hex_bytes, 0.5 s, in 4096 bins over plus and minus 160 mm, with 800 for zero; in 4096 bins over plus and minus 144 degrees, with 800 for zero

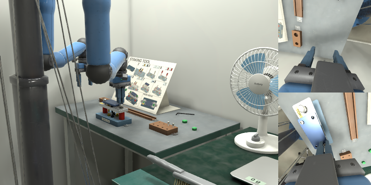R -94 398 1547, 0 100 0, 88 0 48, 8. L -311 369 1813, 0 100 0, -77 0 -64, 63. Base. Camera 511, 0 23 97, 100 0 0

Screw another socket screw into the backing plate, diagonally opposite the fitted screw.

8018058027FF7FCB5AFFF80080080080080080054C800800800
